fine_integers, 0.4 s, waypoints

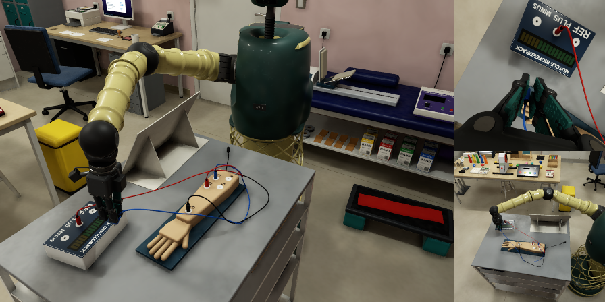R 1009 -239 163, 2 -8 -100, -100 -7 -1, 12. Base. Camera 1581 256 800, -81 -24 -54, -28 96 -1
100903,-23900,16281,22587,-21173,1025,1172,0,0,0

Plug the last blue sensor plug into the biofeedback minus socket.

103092,-33936,15837,20093,-26488,-1933,50,6,1,3
